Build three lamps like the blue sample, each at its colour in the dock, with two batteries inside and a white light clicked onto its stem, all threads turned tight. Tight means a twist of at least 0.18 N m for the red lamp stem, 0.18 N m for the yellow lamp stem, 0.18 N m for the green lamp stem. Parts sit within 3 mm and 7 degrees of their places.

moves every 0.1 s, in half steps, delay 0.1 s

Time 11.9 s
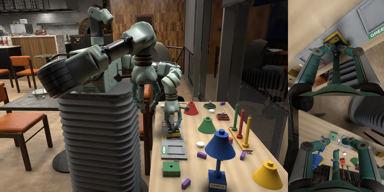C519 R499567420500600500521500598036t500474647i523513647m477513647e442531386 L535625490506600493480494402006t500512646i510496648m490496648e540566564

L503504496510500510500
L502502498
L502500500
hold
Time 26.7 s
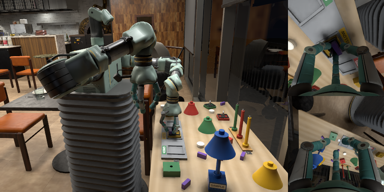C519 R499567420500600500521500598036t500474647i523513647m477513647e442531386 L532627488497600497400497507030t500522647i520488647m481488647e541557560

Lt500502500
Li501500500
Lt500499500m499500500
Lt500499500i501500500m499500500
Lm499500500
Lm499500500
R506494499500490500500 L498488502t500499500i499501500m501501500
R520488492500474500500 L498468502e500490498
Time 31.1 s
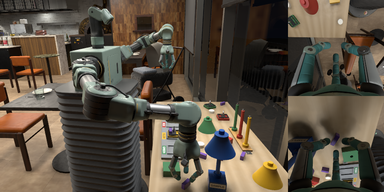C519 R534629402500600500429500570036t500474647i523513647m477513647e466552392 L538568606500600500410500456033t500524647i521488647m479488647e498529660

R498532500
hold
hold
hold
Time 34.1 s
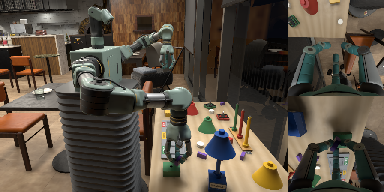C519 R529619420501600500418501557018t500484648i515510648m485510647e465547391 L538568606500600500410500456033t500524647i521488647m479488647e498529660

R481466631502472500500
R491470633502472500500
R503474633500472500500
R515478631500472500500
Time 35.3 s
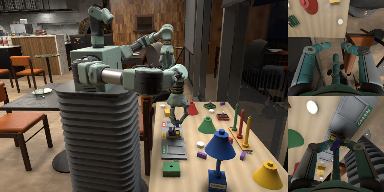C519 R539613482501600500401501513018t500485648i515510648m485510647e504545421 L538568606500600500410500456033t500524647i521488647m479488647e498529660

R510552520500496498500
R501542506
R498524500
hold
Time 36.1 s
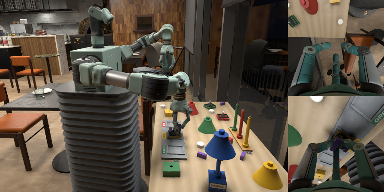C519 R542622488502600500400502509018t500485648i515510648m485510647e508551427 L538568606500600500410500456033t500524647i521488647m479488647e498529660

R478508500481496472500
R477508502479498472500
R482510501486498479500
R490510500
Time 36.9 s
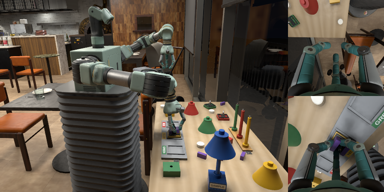C519 R538626488520597487402520506018t500485648i515510648m485510647e510550430 L538568606500600500410500456033t500524647i521488647m479488647e498529660

R495498505500500508500
R500498502503502517500
R504500501503502525500
R504500501503502527500m503495498
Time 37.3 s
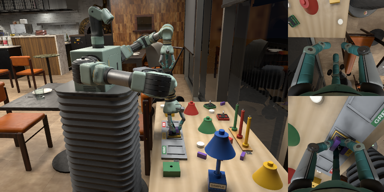C519 R538626489516598487402517506018t500484648i515510648m485509647e510550431 L538568606500600500410500456033t500524647i521488647m479488647e498529660

R504502499510502524500
R505504497515500519500
R503506493520500512500
R502506490519500506500t500509496
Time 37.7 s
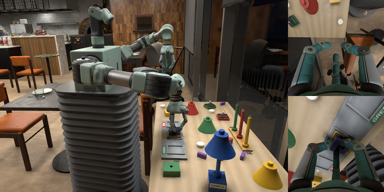C519 R539626488503600491400503508018t500484648i515509647m486509647e510551431 L538568606500600500410500456033t500524647i521488647m479488647e498529660

R500502492514500503500
hold
hold
hold
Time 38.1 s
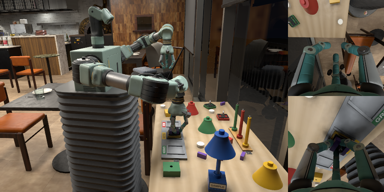C519 R539627488500600499400500508018t500484648i515509647m485510647e507554427 L538568606500600500410500456033t500524647i521488647m479488647e498529660

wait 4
R496500499
hold
hold
hold
Rt500497499i503501499m497501499
hold
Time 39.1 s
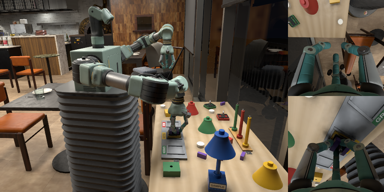C519 R539627488500600500400500508018t500484648i515509647m485510647e507554427 L538568606500600500410500456033t500524647i521488647m479488647e498529660

Rt500497499
Rt500497499i503502500m497502500
Rt500497499i504503501m496503501
Rt500495500i504502501m496502501
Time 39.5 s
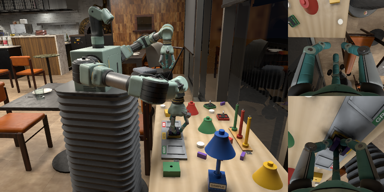C519 R539627488500600500400500508025t500480647i518511646m483511646e507554427 L538568606500600500410500456033t500524647i521488647m479488647e498529660

Rt500495500i504502500m496502500
Rm496501500
Rm496501500
Rt500500501m498500500
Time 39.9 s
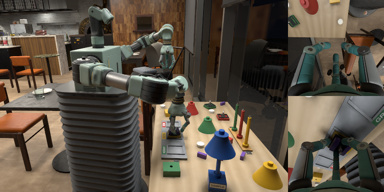C519 R539627488500600500400500508035t500475647i522513647m478513647e507554427 L538568606500600500410500456033t500524647i521488647m479488647e498529660

Rt500501500
Rm501500500
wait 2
R498478498i499499500m502499500 L498490481500480500500t500507500i507496500m493497500
R496456497 L497490461500460500500t500516500i514492500m486492500
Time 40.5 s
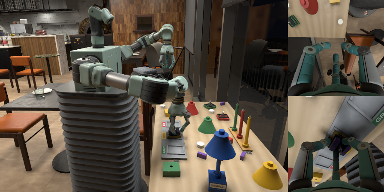C519 R539627488500600500400500508036t500475647i522514647m477513647e507554427 L538568606500600500410500455033t500525647i521488647m479488647e498529660

R494426491 L497514432500440500500t500523500i520489500m480489500
R486408479 L497548412500428500500t500519499i517490499m483490499
R474396456 L497578402500426500500m489494499
R463392438 L497596400500428500500m495497500
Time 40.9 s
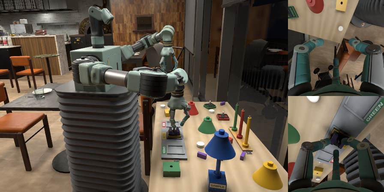C519 R538616486500600500400500508034t500475647i522513647m479512647e506548425 L538572595500600500430500429078t500548647i540477647m460477647e504528656

R452396420 L496604404498432500500t500501500i502499500
R446400412 L496608405498434500500
R443406407 L495610411498438500500
R441410405 L496614416498440498500
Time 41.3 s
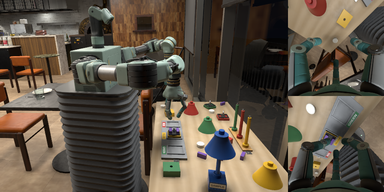C519 R531599473500600500400500508034t500475647i521513647m479512647e497537414 L538589579500600500462500407084t500550646i543475647m457475647e516535647

R441414403 L497616422498440498500
R440416401 L497614430498442500500
R440418399 L497604442498456500500
R438422398500500500500 L498592457500470500500
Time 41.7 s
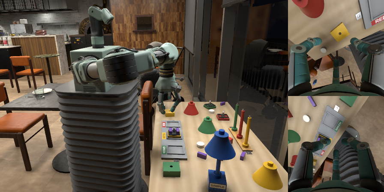C519 R521585457500600500400500508034t500475647i521513647m479512647e481528402 L538609567500600500495500400084t500550646i543475647m457475647e526547637

R437424396 L497576475500484498500
R435428396 L496562487
R435434396 L497540495
R438440398
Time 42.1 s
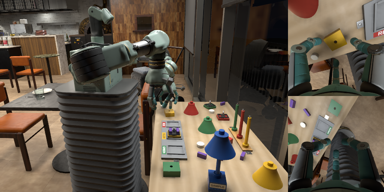C519 R511573440501600500400501508034t500475647i521513647m479512647e462524393 L537621562500600500505500400084t500550646i543475647m457475647e529557632

R444454408
R450470419 L500498502
R461492438
R472510456
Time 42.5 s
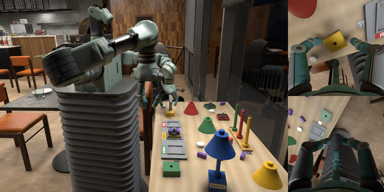C519 R502566424501600501400501508034t500475647i521513647m479512647e445524388 L537623562500600500505500400084t500550646i543475647m457475647e529558631

R484514477
R492508490
hold
hold
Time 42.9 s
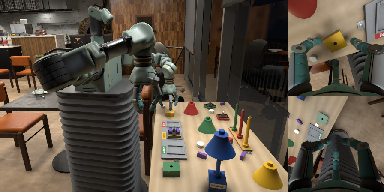C519 R499568420500600500400500508034t500475647i521513647m479512647e440527387 L537623562500600500505500400084t500550646i543475647m457475647e529558632

hold
hold
hold
R499496504
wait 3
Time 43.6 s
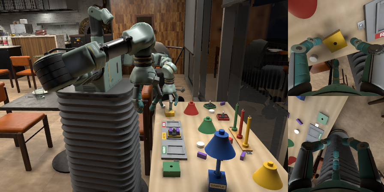C519 R499568420500600500400500508034t500475647i521513647m479512647e440527387 L537623562500600500505500400084t500550646i543475647m457475647e529558632

hold
L500516500
L500534498500500502500
L500550500
L500554500
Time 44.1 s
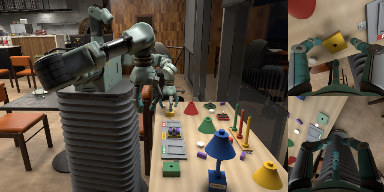C519 R499568420500600500400500508034t500475647i521513647m479512647e440527387 L538626562500600500505500400084t500550646i543475647m457475647e529560631

L500546502
L498532502
L498518502
hold
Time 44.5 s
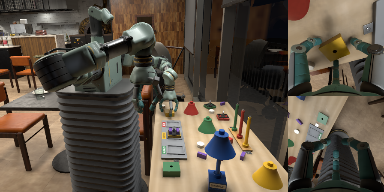C519 R499568420500600500400500508034t500475647i521513647m479512647e440527387 L538634562499600500505500400084t500550646i543475647m457475647e528564631

hold
hold
hold
Lt500484500i488507500m512507500
hold
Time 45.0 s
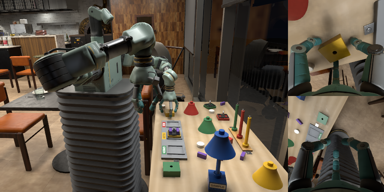C519 R499568420500600500400500508034t500475647i521513647m479512647e440527387 L538635562500600500505500400084t500550647i543475647m457475647e528565630

hold
Li493504500m506503500
Lt500495500i490505499m509504499
Lt500493499i486507497m513506497
Lt500491499i483508496m516507496
Lt500489498i481509495m518508495
Lt500488497i480509495m520508495
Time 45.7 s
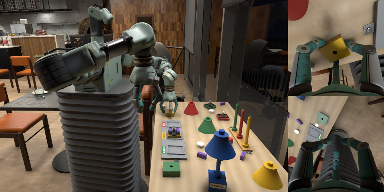C519 R499568420500600500400500508034t500475647i521513647m479512647e440527387 L538635562500600500505500400061t500536647i534481647m465481647e528565630

Lt500487495i480508494
hold
hold
hold
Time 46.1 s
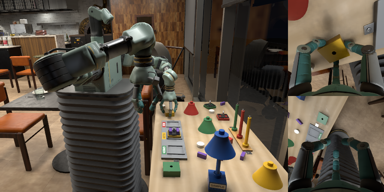C519 R499568420500600500400500508034t500475647i521513647m479512647e440527387 L538635562500600500505500400058t500533646i534481647m466481647e528565630

L499468496498494500500
L499440485498486500500
L499418453498464500500
L497416420500442500500
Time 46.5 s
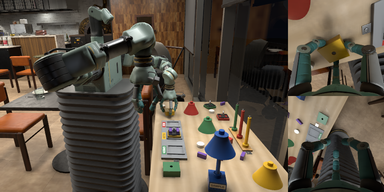C519 R499568420500600500400500508034t500475647i521513647m479512647e440527387 L538631561500600500508500400058t500532646i534481647m465481648e529563630

L499424390500428500500
L498434373502424502500
L499446365500424502500e551506363
L498454361500426500500e542510355
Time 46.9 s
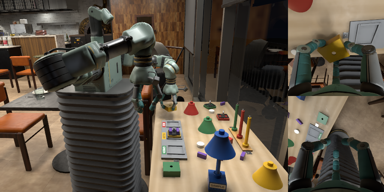C519 R499568420500600500400500508034t500475647i521513647m479512647e440527387 L538618545500600500542500409058t500532646i534481647m465481648e537561616

L496462361500426500500e531514351
L497466359500426500500
L497474359500426500500
L497484359500426500500
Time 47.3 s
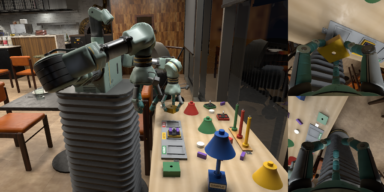C519 R499568420500600500400500508034t500475647i521513647m479512647e440527387 L538612522499600500576500435058t500532646i534481647m465481648e542562591

L498494365500424500500e492502360
L498504375498426500500e487498377
L497516398498440500500e484498401
L499528422498458500500
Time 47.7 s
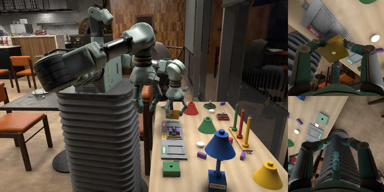C519 R499568420500600500400500508034t500475647i521513647m479512647e440527387 L537611499499600500596501473058t500532646i534481647m465481648e542563568

L499536453498476500500
L499540475
L498538491e494516489
L498530500e498506498
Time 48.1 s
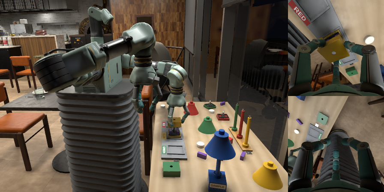C519 R499568420500600500400500508034t500475647i521513647m479512647e440527387 L537616488499600499600501492058t500532646i534481647m465481648e539565559

L499518504
hold
hold
L498498502500500500500
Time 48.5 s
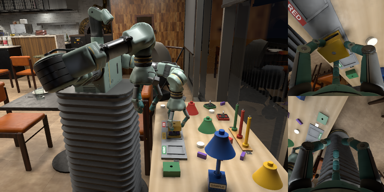C519 R499568420500600500400500508034t500475647i521513647m479512647e440527387 L537621488499600499600501492058t500532646i534481647m465481648e539566559

hold
hold
L496508501505500497500
L492520500507500495500
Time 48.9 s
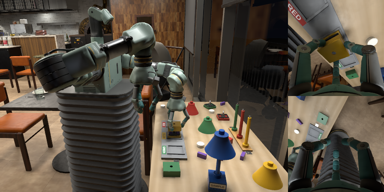C519 R499568420500600500400500508034t500475647i521513647m479512647e440527387 L537621488499600499600501492058t500532646i534481647m465481648e539566559

L492526500
L494524501504500499500
L499516504
L503508505
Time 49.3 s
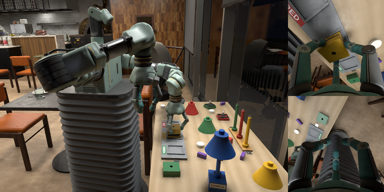C519 R499568420500600500400500508034t500475647i521513647m479512647e440527387 L536625487501600503600500492058t500532646i534481647m465481648e538567557

L505504507498500502500
L504500509495500503500
L503502507495500505500
L499504504495500505500
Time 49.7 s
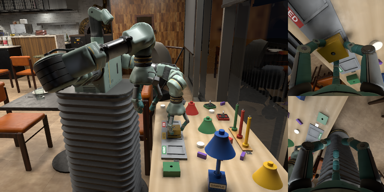C519 R499568420500600500400500508034t500475647i521513647m479512647e440527387 L537626488499600502600501492056t500530645i534482647m465481648e538568557

L498504502
L496506501498500502500
hold
hold
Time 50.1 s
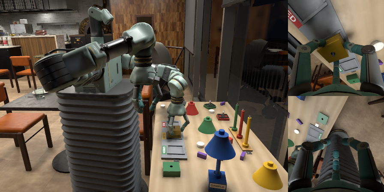C519 R499568420500600500400500508034t500475647i521513647m479512647e440527387 L537627488498600500600502492056t500530645i534482647m465481648e538570559

hold
L498496502499500504500
L500494502501500506500
L502494502
hold
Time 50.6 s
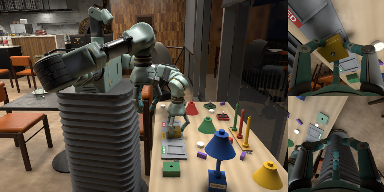C519 R499568420500600500400500508034t500475647i521513647m479512647e440527387 L537627488495600500600505492056t500530645i534482647m465482648e538570559

L500498502
L500500502
L498502502
hold
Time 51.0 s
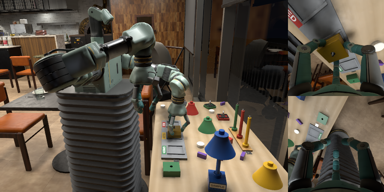C519 R499568420500600500400500508034t500475647i521513647m479512647e440527387 L538627488495600500600505492056t500530645i534482647m465481648e538570559

L497500504
hold
hold
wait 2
Lt500502501i498500500m502500500
